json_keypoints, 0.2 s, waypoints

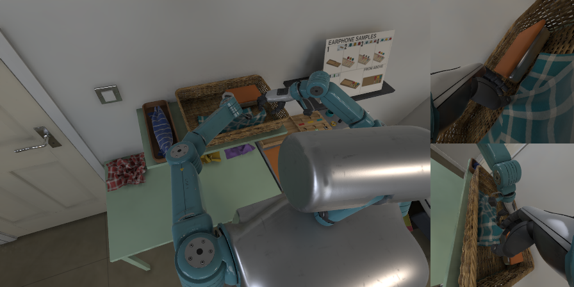R 498 -190 464, 21 0 -98, 56 82 12, 36, tips 15 22 124, 21 72 125, 4 73 125. L 640 -65 367, 30 0 -95, -90 34 -28, 13, tips 14 -33 124, 21 -61 126, 4 -61 125. Base. Camera -12 260 1095, 53 -24 -81, -33 -94 6
{"right": {"points": [472.9, -189.5, 581.8, 482.6, -212.5, 461.1, 513.7, -166.7, 467.8], "thumb": [15.0, 21.7, 124.2], "index": [21.1, 72.4, 125.1], "middle": [3.9, 72.6, 125.2]}, "left": {"points": [604.3, -64.5, 481.8, 625.1, -59.0, 362.6, 654.7, -70.1, 371.8], "thumb": [14.5, -33.4, 124.1], "index": [20.6, -61.2, 125.9], "middle": [4.2, -61.4, 125.1]}, "base": [0.0, 0.0, 0.000]}

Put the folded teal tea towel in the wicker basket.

{"right": {"points": [477.8, -189.4, 571.1, 487.4, -212.4, 450.4, 518.5, -166.5, 457.1], "thumb": [15.1, 21.5, 124.2], "index": [21.0, 72.3, 124.8], "middle": [4.0, 72.7, 125.2]}, "left": {"points": [607.4, -62.4, 478.8, 627.1, -56.3, 359.3, 658.6, -68.1, 369.1], "thumb": [15.6, -31.2, 124.2], "index": [20.6, -61.1, 125.9], "middle": [4.2, -61.5, 125.2]}, "base": [-0.1, 0.2, 0.000]}
